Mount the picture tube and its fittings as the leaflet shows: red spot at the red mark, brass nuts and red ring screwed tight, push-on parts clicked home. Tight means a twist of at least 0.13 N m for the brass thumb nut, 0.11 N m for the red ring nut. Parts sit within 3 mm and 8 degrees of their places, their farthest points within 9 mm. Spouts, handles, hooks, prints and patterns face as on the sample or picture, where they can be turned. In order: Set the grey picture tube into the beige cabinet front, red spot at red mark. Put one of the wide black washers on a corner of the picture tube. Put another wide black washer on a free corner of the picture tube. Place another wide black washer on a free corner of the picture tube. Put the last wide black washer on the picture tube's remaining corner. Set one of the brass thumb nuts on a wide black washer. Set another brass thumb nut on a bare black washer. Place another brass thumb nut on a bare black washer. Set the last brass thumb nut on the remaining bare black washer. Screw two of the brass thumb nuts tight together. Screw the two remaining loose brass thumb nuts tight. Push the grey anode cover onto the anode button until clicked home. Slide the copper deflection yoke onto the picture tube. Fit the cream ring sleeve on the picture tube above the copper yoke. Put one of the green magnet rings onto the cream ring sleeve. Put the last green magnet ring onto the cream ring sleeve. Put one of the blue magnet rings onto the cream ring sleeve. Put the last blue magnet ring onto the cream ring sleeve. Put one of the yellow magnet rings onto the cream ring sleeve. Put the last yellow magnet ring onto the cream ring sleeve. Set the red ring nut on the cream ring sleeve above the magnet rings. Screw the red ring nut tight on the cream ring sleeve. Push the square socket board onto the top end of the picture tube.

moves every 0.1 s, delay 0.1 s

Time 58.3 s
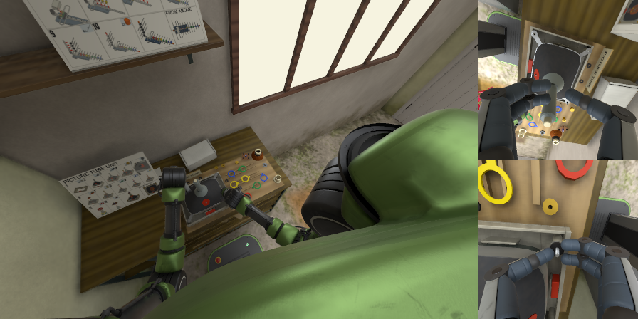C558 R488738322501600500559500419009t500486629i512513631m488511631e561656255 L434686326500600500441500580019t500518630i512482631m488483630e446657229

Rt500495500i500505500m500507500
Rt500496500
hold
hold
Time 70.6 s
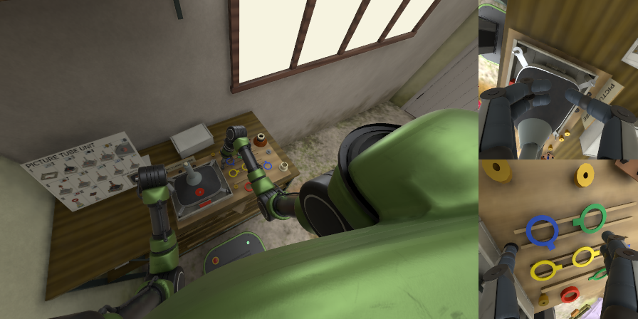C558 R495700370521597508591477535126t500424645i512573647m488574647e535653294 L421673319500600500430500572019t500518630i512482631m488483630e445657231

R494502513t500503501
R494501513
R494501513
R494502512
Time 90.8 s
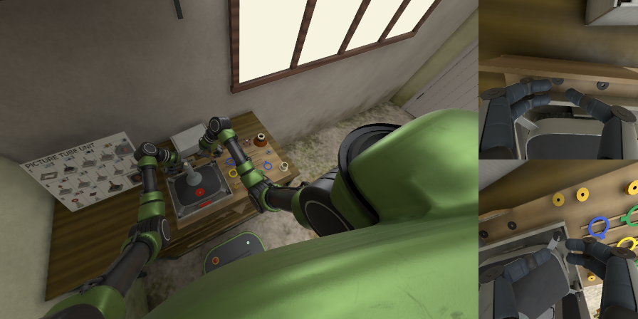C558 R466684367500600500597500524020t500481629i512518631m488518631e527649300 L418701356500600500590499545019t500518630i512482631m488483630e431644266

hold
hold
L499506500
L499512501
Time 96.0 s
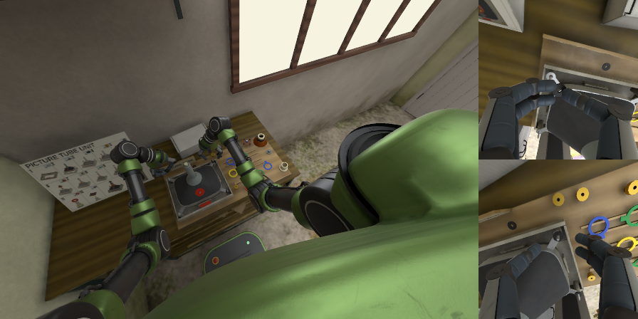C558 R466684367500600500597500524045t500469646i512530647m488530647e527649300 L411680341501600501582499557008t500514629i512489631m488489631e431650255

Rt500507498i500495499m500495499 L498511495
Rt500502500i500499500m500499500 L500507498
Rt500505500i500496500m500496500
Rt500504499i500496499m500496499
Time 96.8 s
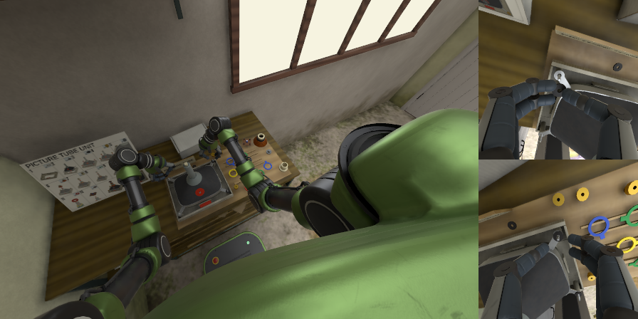C558 R466684367500600500597500524028t500478645i512522646m488523646e527649300 L410684339500600500581500559008t500514629i512489631m488489631e431650253

Rt500498500i500501500m500500501
Rm500501500
Ri500501500m500501500 Lt500498499i500501500
hold
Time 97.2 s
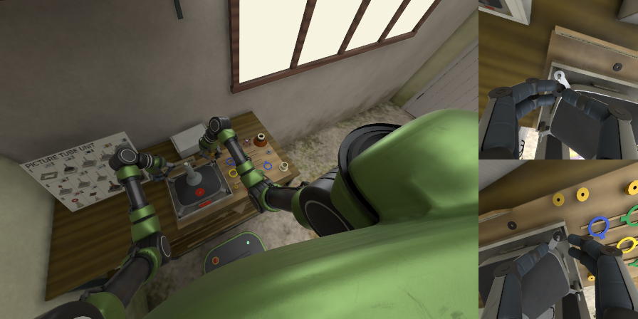C558 R466684367500600500597500524029t500476645i512523647m488523647e527649300 L410684339500600500581500559008t500513628i512489631m488489631e431650253

L500503500
L500508500
Rm500499500 L500513500
L501516500
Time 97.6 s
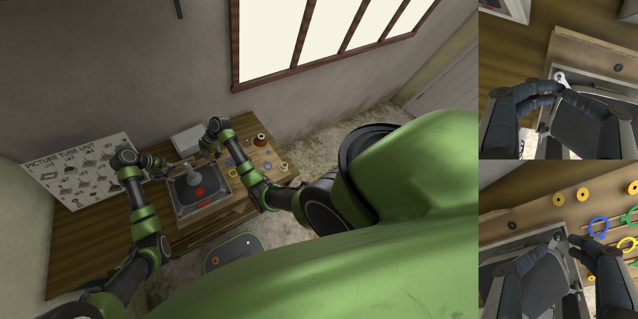C558 R466684367500600500597500524030t500476645i512523647m488523647e527649300 L409686340500600500581500559008t500513628i512488631m488489631e431650253

L501516500
L501514499
L501510499
L500506499
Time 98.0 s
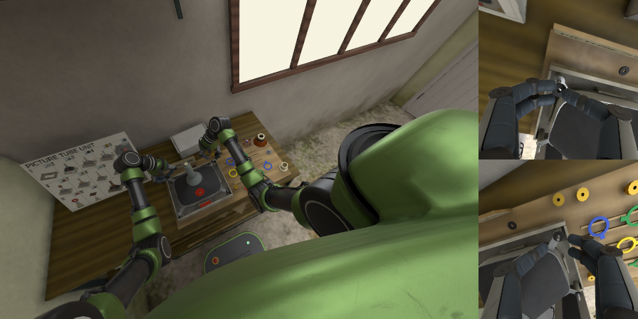C558 R466684367500600500597500524029t500476645i512523647m488522647e527649300 L410691340500600500581500559008t500513628i512488631m488489631e432651252

L500503499
hold
hold
L501500500
L501500500
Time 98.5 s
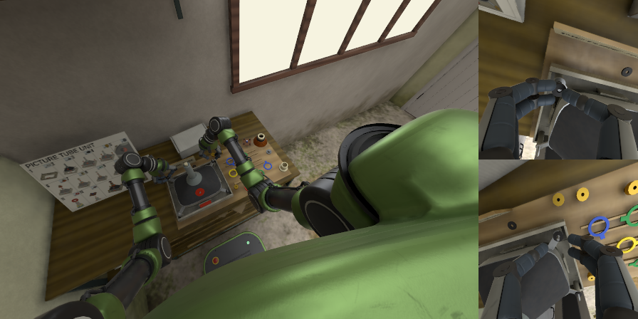C558 R466684367500600500597500524029t500476645i512523647m488522647e527649300 L409692340500600500581500559008t500513628i512488631m488489631e432651252

hold
L501500499
hold
L501501498
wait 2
L500500499
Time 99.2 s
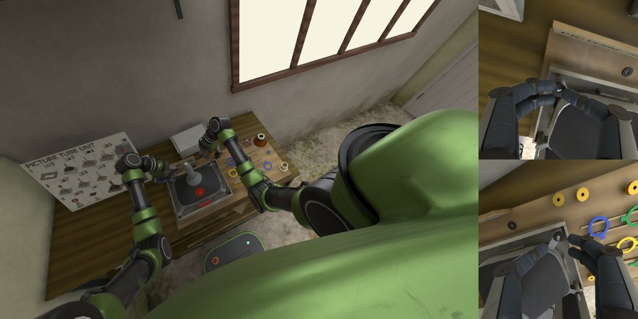C558 R466684367500600500597500524029t500476645i512523647m488522647e527649300 L410692340500600500581500559008t500513628i512488631m488489631e432651252

L500500500
hold
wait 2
L501503499
L501506499
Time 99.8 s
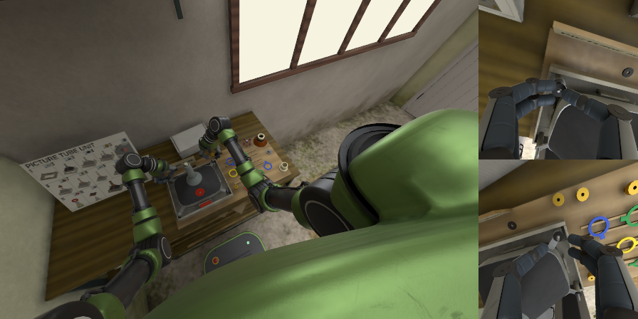C558 R466684367500600500597500524029t500476645i512523647m488522647e527649300 L410693340500600500581500559008t500513628i512488631m488489631e432651252

L501509499
L500509499
L500507499
hold
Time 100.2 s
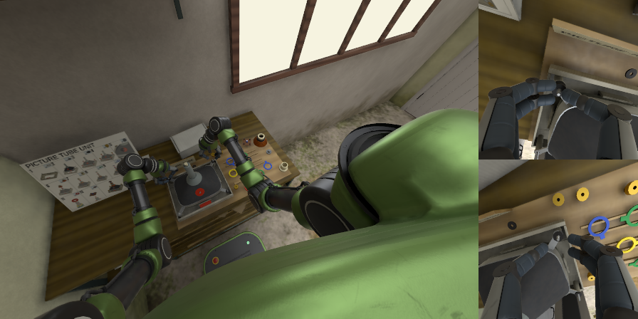C558 R466684367500600500597500524029t500476645i512523647m488522647e527649300 L410695340500600500581500559008t500513628i512488631m488489631e432651252

hold
hold
Lm500502499
Lt500499500i500501500m500501500
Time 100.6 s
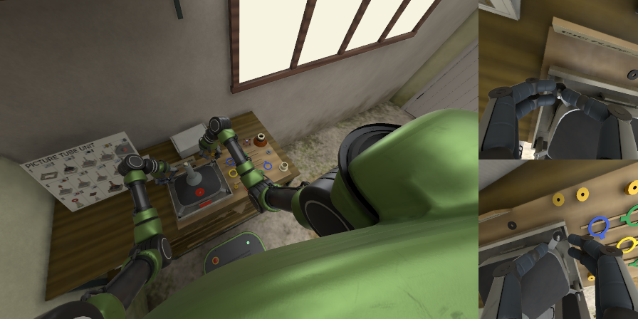C558 R466684367500600500597500524029t500476645i512523647m488522647e527649300 L409696340500600500581500559008t500513628i512488631m488489631e432651252

Lt500501500i500499500m500499500
Lt500503500i500498500m500497500
Lt500504500i500496500m500496500
Lt500505500i500494500m500494500
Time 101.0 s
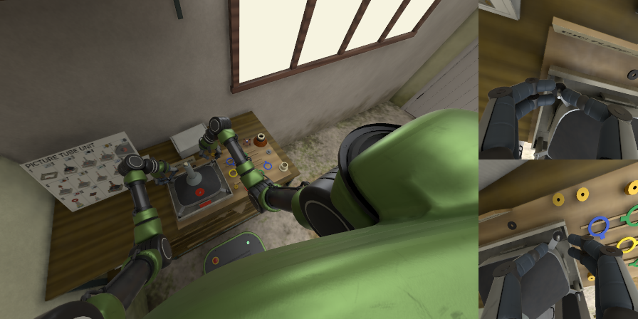C558 R466684367500600500597500524029t500476645i512523647m488522647e527649300 L409696340500600500581500559011t500515628i512487632m488488631e432651252

Lt500503501m500495500
Li500497499
hold
hold
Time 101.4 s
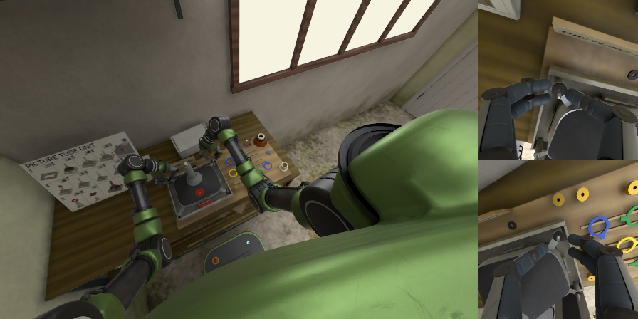C558 R466684367500600500597500524029t500476645i512523647m488522647e527649300 L409696340500600500581500559020t500519629i512482631m488482631e432651252

R503495495 L501492499
R505491490 L501484500
R509483482500499500500 L503474502
R512477475500498500500 L507470505500502500500
R514473471 L519477515500505500500
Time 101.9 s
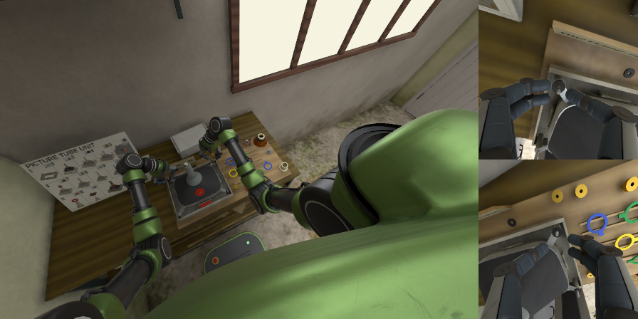C558 R468681364500600500597500524029t500476645i512523647m488522647e528651297 L410691340500600500581500559020t500519629i512482631m488482631e432650253

R514474471500498500500 L531488527500509500500
R512478476 L541500536500512500500
R509484482 L546506541500513500500
R505490490499499500500 L547509541500513500500
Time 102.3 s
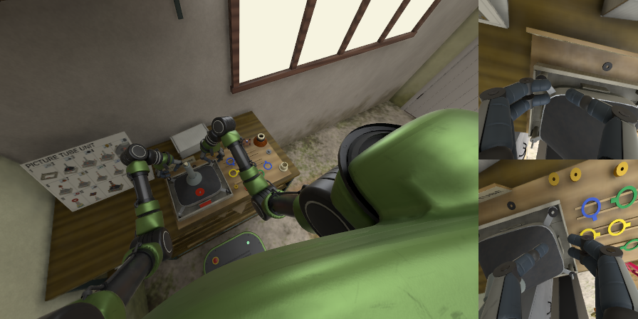C558 R471673356500600501597500526029t500476645i512523647m488522647e531653293 L419688349500600500586500551020t500519629i512482631m488482631e433647261

R503495494 L546511540500512500500
L540517534500510500500
L532523527501508500500
L520524516
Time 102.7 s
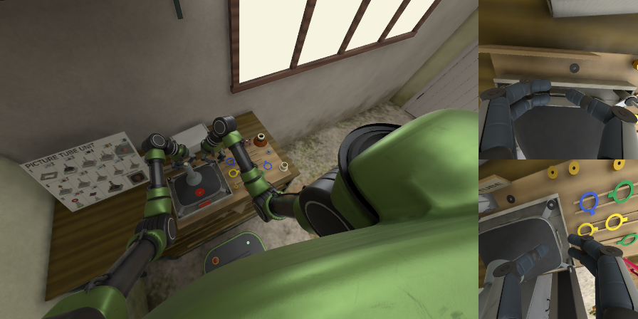C558 R472671354500600500596500527029t500476645i512523647m488522647e531653292 L432691360500600499592500540020t500519629i512482631m488482631e435643269

L511520508
L504513502
L501507500
L500503499
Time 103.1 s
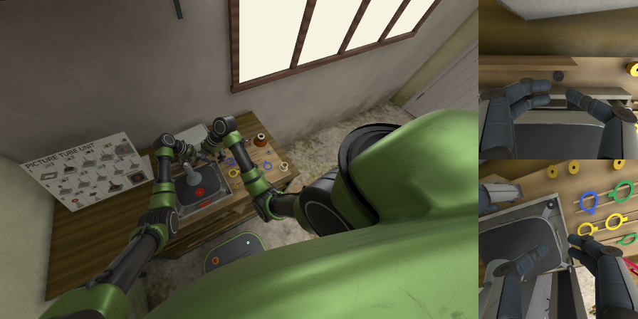C558 R472671353500600500596500527029t500476645i512523647m488522647e531653292 L437698364500600500593500536020t500519629i512482631m488482631e437641273

hold
hold
hold
hold
L500507500i500501500
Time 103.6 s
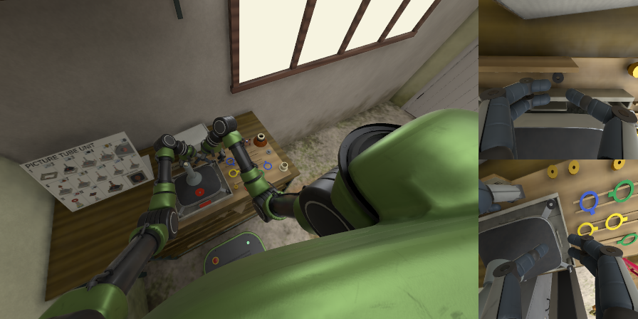C558 R472671353500600500596500527029t500476645i512523647m488522647e531653292 L437699364500600500593500536020t500519629i512482631m488482631e437641273

L499515500500501500500
L499521500
L499522500
L500518500500500500500
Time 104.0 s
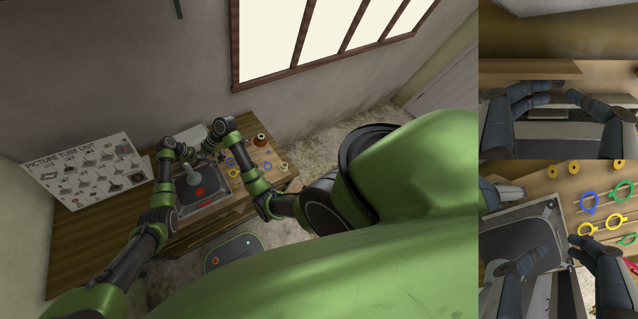C558 R472671353500600500596500527029t500476645i512523647m488522647e531653292 L437705365500600500593500536020t500519629i512483631m488482631e437640274

L500513499
L500508499
hold
hold
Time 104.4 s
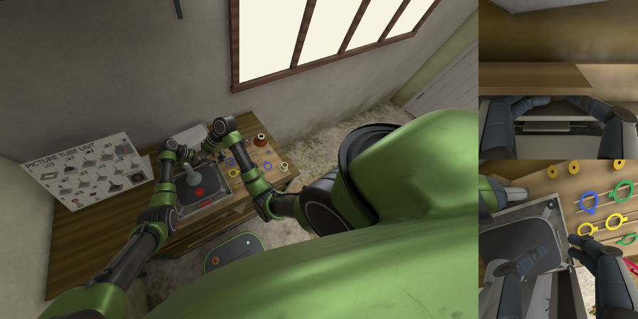C558 R472671354500600500596500527029t500476645i512523647m488522647e531653292 L437708365500600500593500536019t500518629i512483631m488482631e436640274

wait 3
Lt500501501
hold
hold
Lt500496501i500505500m500505500
L500500499
Li500505500m500505500
